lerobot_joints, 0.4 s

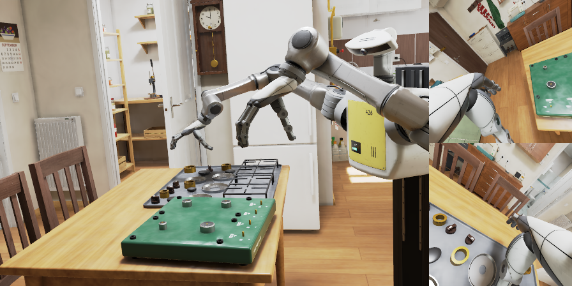R joints 99 98 -114 83 -94 44 -138, 607 -626 151, 2 -1 -100, 85 -53 2, 104, tips 6 -39 115, 25 143 112, 7 142 112, -11 143 108. L joints 67 75 -28 122 78 -98 57, 595 316 351, 0 0 -100, -100 0 0, 104, tips 9 10 133, 25 -112 135, 7 -113 135, -11 -113 131. Torso joints 589. Base. Camera 960 1299 539, -23 -96 -18, -97 25 -8
{"right_j1.pos": 99.0, "right_j2.pos": 98.4, "right_j3.pos": -113.8, "right_j4.pos": 82.9, "right_j5.pos": -94.4, "right_j6.pos": 43.7, "right_j7.pos": -138.2, "right_grip.pos": 100, "right_thumb_x.pos": 5.7, "right_thumb_y.pos": -38.8, "right_thumb_z.pos": 115.3, "right_index_x.pos": 24.9, "right_index_y.pos": 142.5, "right_index_z.pos": 111.8, "right_middle_x.pos": 6.6, "right_middle_y.pos": 142.4, "right_middle_z.pos": 112.3, "right_ring_x.pos": -11.5, "right_ring_y.pos": 143.2, "right_ring_z.pos": 108.1, "left_j1.pos": 66.8, "left_j2.pos": 75.4, "left_j3.pos": -27.8, "left_j4.pos": 122.1, "left_j5.pos": 78.1, "left_j6.pos": -98.1, "left_j7.pos": 56.7, "left_grip.pos": 100, "left_thumb_x.pos": 8.8, "left_thumb_y.pos": 9.9, "left_thumb_z.pos": 133.1, "left_index_x.pos": 24.9, "left_index_y.pos": -112.5, "left_index_z.pos": 134.8, "left_middle_x.pos": 6.5, "left_middle_y.pos": -112.6, "left_middle_z.pos": 135.3, "left_ring_x.pos": -11.4, "left_ring_y.pos": -113.2, "left_ring_z.pos": 131.3, "t1.pos": 589.2, "forward.pos": 0.0, "left.pos": 0.0, "turn_left.pos": 0.0}

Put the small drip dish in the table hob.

{"right_j1.pos": 96.8, "right_j2.pos": 97.4, "right_j3.pos": -114.2, "right_j4.pos": 83.0, "right_j5.pos": -95.4, "right_j6.pos": 41.1, "right_j7.pos": -136.3, "right_grip.pos": 100, "right_thumb_x.pos": 6.2, "right_thumb_y.pos": -34.8, "right_thumb_z.pos": 117.8, "right_index_x.pos": 24.9, "right_index_y.pos": 135.8, "right_index_z.pos": 118.5, "right_middle_x.pos": 6.6, "right_middle_y.pos": 136.8, "right_middle_z.pos": 118.4, "right_ring_x.pos": -11.5, "right_ring_y.pos": 137.1, "right_ring_z.pos": 114.7, "left_j1.pos": 66.8, "left_j2.pos": 75.4, "left_j3.pos": -27.8, "left_j4.pos": 122.1, "left_j5.pos": 78.1, "left_j6.pos": -98.1, "left_j7.pos": 56.7, "left_grip.pos": 100, "left_thumb_x.pos": 8.8, "left_thumb_y.pos": 9.9, "left_thumb_z.pos": 133.1, "left_index_x.pos": 24.9, "left_index_y.pos": -112.5, "left_index_z.pos": 134.8, "left_middle_x.pos": 6.5, "left_middle_y.pos": -112.6, "left_middle_z.pos": 135.3, "left_ring_x.pos": -11.4, "left_ring_y.pos": -113.2, "left_ring_z.pos": 131.3, "t1.pos": 589.1, "forward.pos": 0.0, "left.pos": 0.1, "turn_left.pos": 0.0}
